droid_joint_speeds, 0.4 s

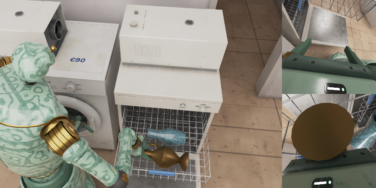R joints 34 38 -59 96 152 100 -107, 487 -309 70, 39 -43 -81, 74 67 0, 39. L joints -10 20 -37 99 -145 26 -45, 284 22 23, 40 -68 -61, -78 -61 17, 110. Torso joints 215. Camera 17 -806 1420, 41 49 -77, 78 -63 1

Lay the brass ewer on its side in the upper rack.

[-0.01, -0.02, -0.01, -0.06, 0.01, -0.07, 0.04, 1.00, 0.00, 0.00, 0.00, 0.01, -0.01, 0.01, 0.00, 0.00, -0.001]
